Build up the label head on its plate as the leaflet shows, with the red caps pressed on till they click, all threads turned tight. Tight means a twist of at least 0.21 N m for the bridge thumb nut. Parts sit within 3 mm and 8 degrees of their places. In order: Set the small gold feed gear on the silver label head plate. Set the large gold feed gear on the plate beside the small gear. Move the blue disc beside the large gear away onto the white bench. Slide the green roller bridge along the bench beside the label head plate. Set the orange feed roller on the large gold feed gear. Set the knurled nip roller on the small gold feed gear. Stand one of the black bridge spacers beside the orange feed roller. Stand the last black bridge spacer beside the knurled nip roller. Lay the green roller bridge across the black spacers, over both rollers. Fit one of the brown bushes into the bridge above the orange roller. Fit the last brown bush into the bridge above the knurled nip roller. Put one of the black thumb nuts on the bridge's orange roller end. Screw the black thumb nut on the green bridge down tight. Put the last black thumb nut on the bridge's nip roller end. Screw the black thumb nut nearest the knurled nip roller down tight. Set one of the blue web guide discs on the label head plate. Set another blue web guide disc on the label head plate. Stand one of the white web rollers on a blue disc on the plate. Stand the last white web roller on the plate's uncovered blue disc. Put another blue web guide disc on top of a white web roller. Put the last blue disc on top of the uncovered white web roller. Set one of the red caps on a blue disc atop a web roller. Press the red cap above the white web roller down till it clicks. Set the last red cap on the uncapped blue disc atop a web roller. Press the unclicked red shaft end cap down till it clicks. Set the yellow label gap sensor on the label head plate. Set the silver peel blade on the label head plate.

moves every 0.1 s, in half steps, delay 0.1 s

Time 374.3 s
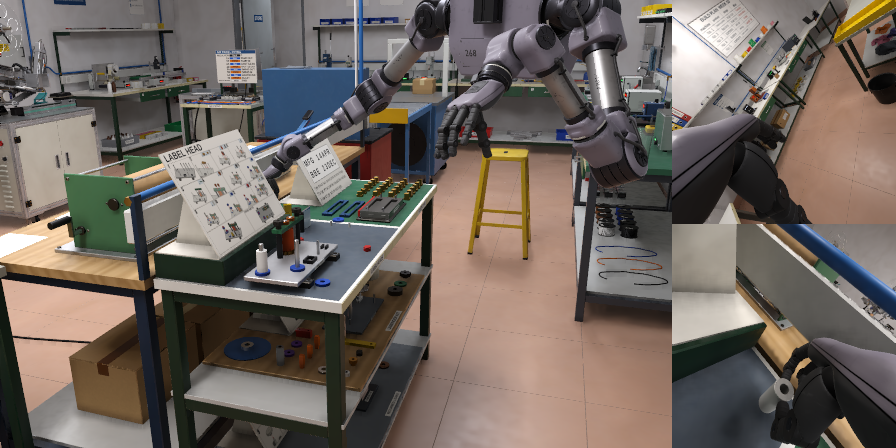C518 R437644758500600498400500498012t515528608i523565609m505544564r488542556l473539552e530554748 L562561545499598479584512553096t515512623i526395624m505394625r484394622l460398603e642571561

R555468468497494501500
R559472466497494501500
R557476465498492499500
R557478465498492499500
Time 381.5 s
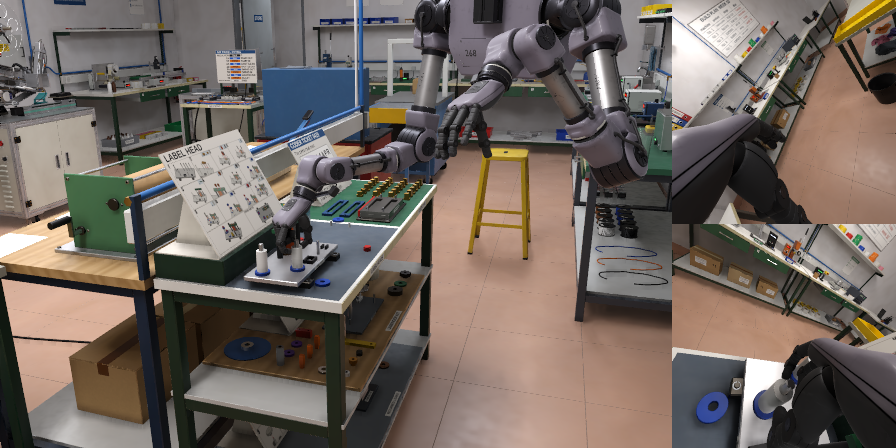C518 R472641629507600496424502435022t515521608i523572610m505544571r489541563l473539557e556583686 L562561545500598479584512553096t515512623i526395624m505394625r484394622l460398603e642571561

hold
R500496500r500500501
R500478500
R501456506t500498500i500502500
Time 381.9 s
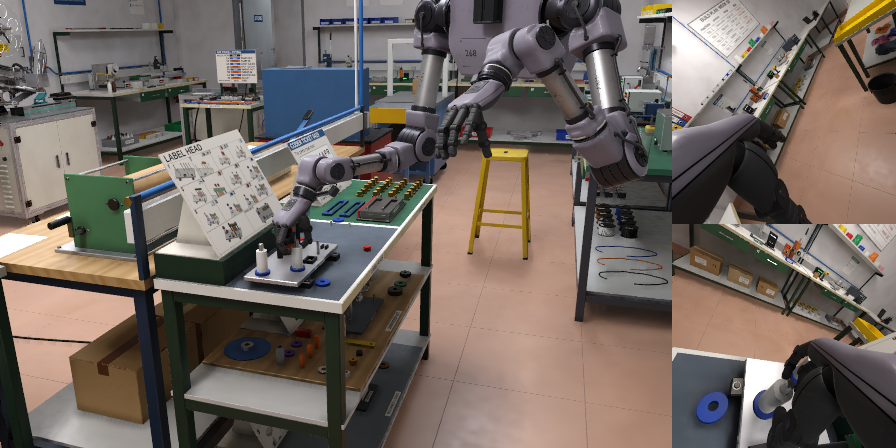C518 R472640629507600496424502435022t515521608i523572610m505544574r489540566l473538560e556583686 L562561545500598479584512553096t515512623i526395624m505394625r484394622l460398603e642571561

R511438528500508500500t500495500i500505500
R523434557500516500500t500494501i500506501
R535452583500524500500
R540474598499526497500
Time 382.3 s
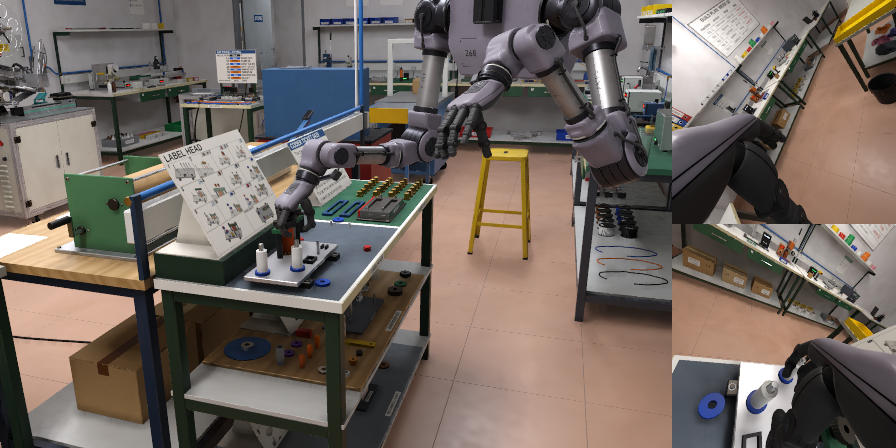C518 R474629634506600495421502439028t515517609i524576610m505544574r489540566l473538560e560584691 L561561545499598479584512553096t515512623i526395624m505394625r484394622l460398603e642571561

R542490606501528498500
R538498609500530500500
R536506605500530500500
R536510609500530500500
